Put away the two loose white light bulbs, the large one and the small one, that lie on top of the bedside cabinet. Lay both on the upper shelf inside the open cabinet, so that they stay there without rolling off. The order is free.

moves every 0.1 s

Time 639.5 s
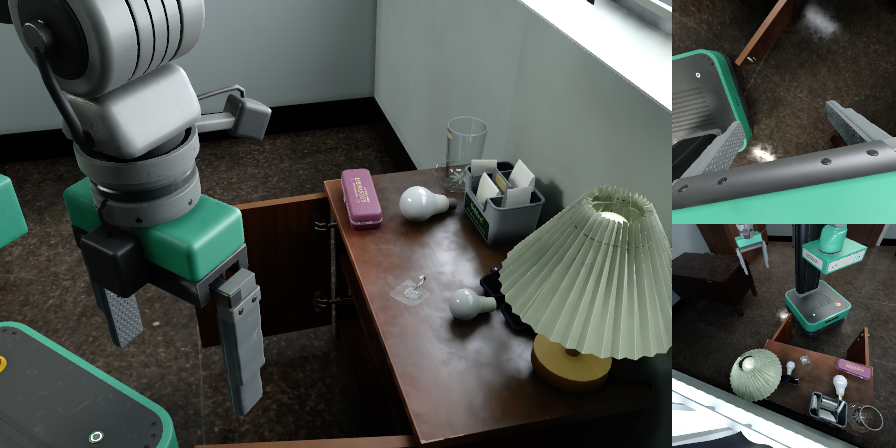C536 R469602338500600500584500446110e397498384

hold
R500503500
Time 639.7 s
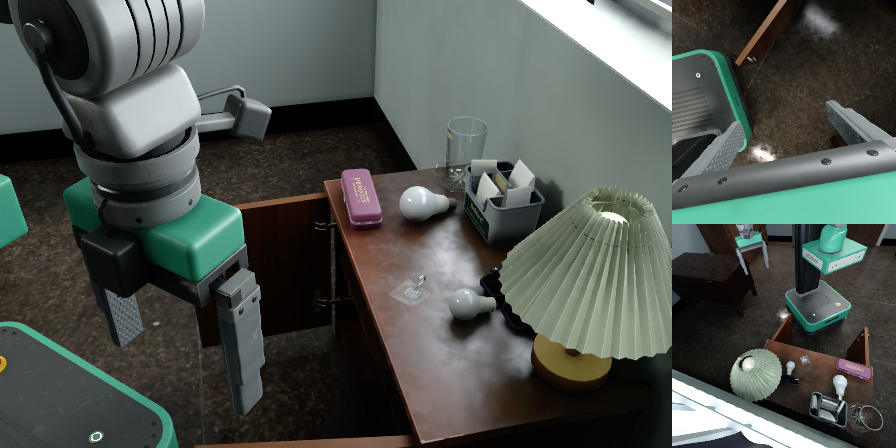C536 R469602338500600500584500446110e397498384

R500510500e500509500
R500518500e500518500
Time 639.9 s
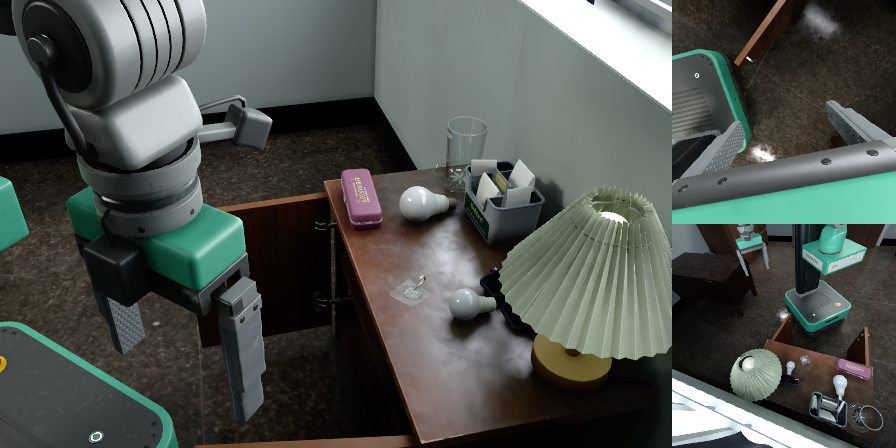C536 R469605338500600500584500446110e397500384

R500524500e500523500
R500524500e501522500
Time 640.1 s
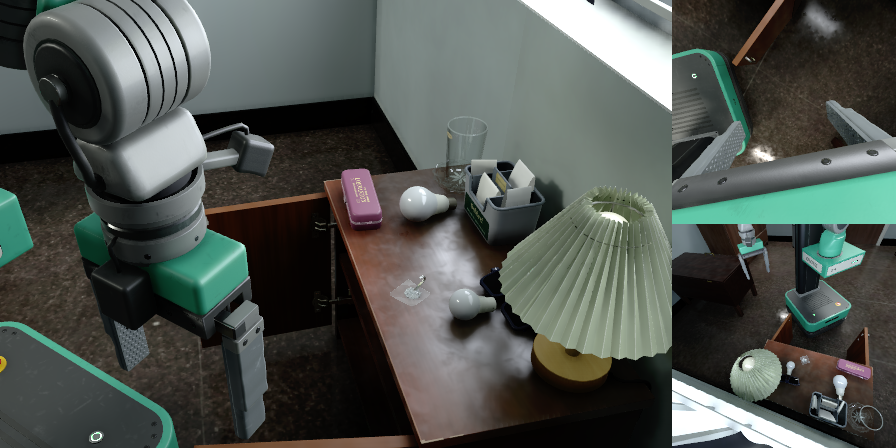C536 R469610338500600500584500446110e397505384

R500523500e500521500
R500516500e499520501
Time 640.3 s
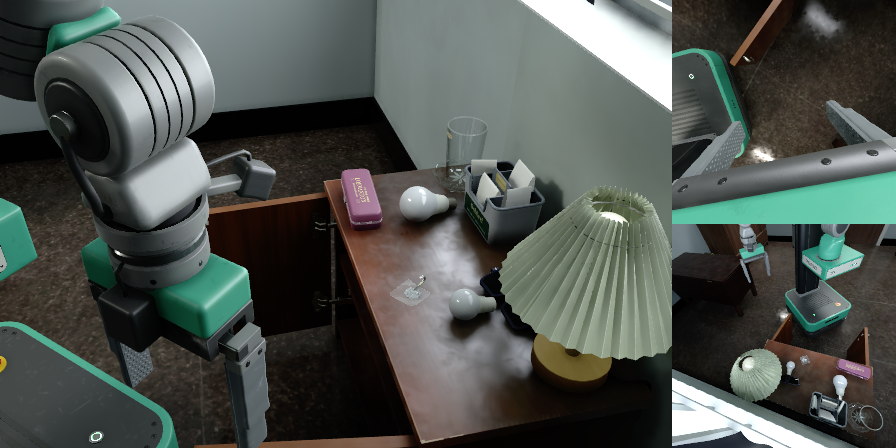C536 R469614338500600500584500446110e397509384

R500507500e498513501
R500501500
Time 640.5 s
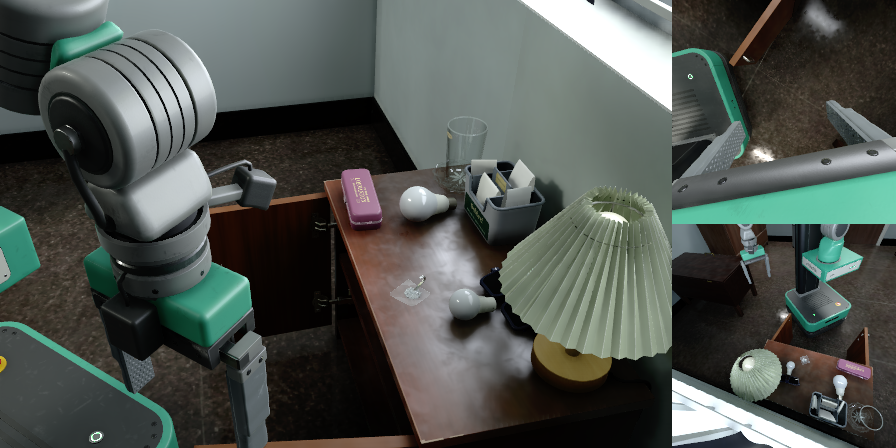C536 R469615338500600500584500446110e397512384

hold
hold
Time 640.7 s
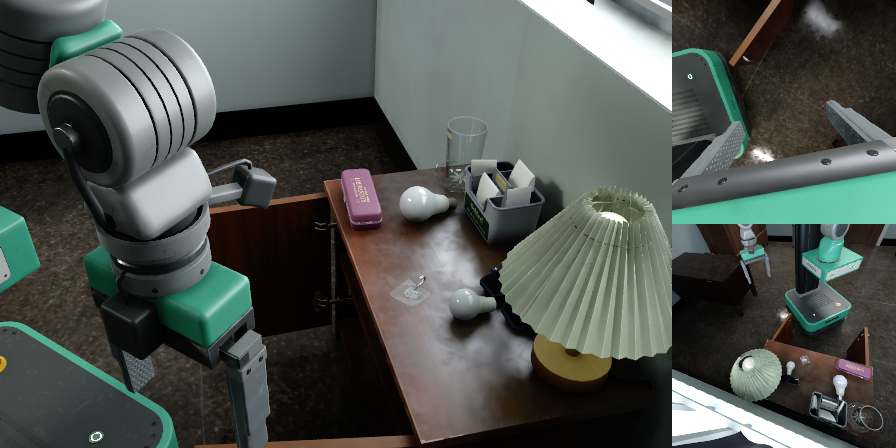C536 R469615338500600500584500446110e397512384

hold
hold
R505504510502502498463
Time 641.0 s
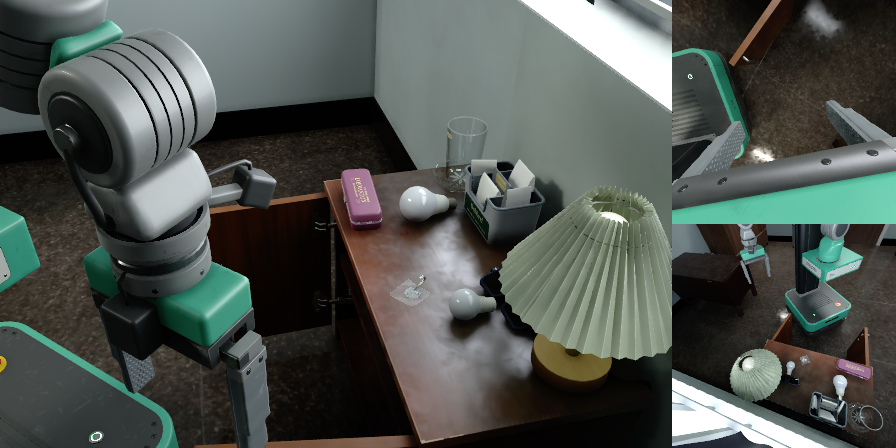C536 R469616338500600500584500446110e397512384

R511509520504505495500
R518515531506507492500
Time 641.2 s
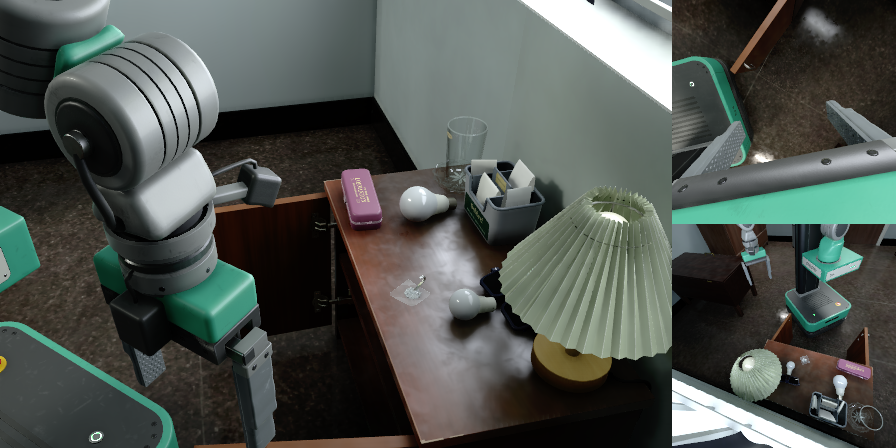C536 R471617342503600503582499443110e396512385

R522518538507508490500
R525521545508510488500
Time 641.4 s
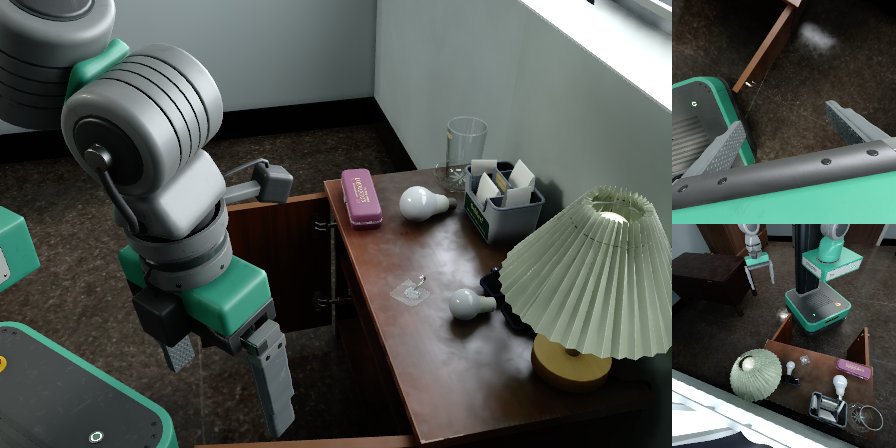C536 R475620347508600505580497440109e396512385

R526522548509511487500
R528522548510511486500
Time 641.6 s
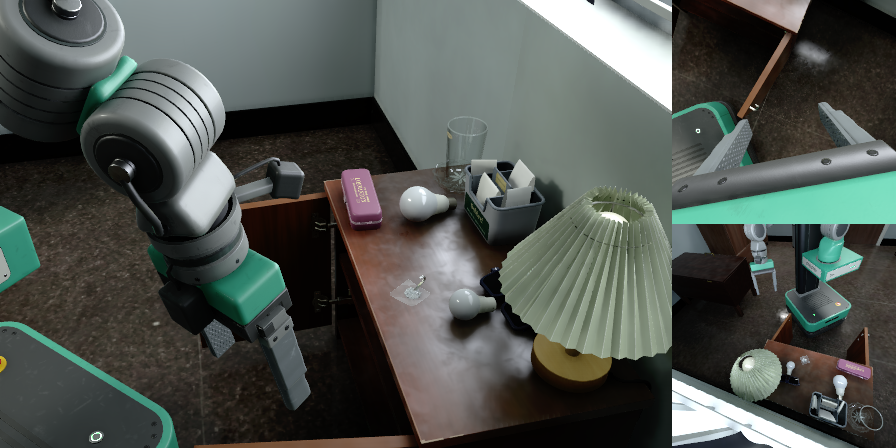C536 R481626359519598511573493432086e396513387

R528522548510510486500
R528521548510510486500
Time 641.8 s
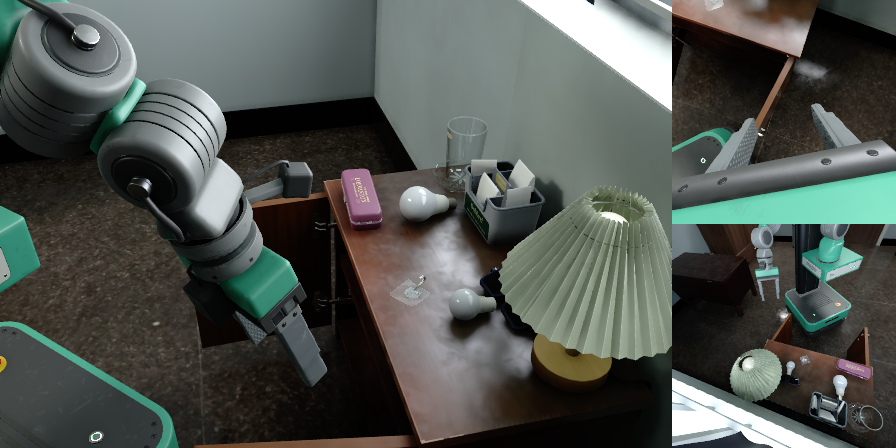C536 R486629367527595514569492428073e397513388

R528521549510511486500
R527522549510511486500
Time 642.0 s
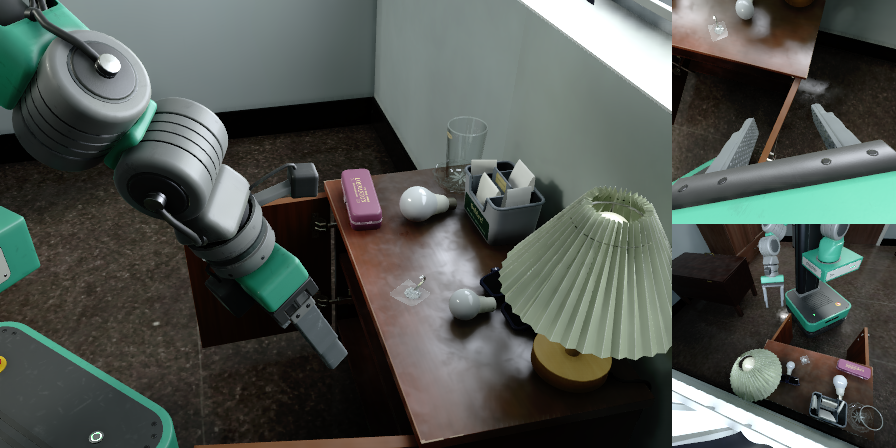C536 R493635379539590519560491421073e399515389

R527521548510511486500
R528521548510511487500
